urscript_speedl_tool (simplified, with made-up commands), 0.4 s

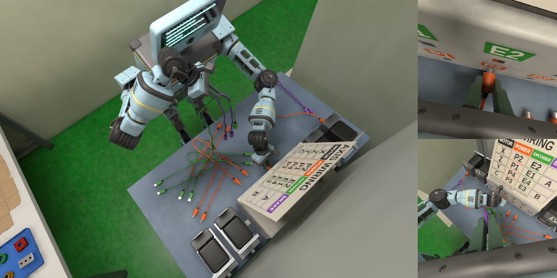R -12 652 481, 62 79 0, 1 0 -100, 5. L 228 1153 386, 32 87 -38, -76 0 -65, 19. Base. Camera 1198, -6 90 43, 100 7 0

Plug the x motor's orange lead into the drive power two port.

right: speedl(in_tool([0.000, 0.000, 0.000, 0.00, 0.00, 0.00]), a=5)
right: rq_move(255)
left: speedl(in_tool([0.022, 0.000, 0.013, 0.00, 0.04, 0.00]), a=5)
left: rq_move(255)
set_base([-0.001, 0.000, 0.001])
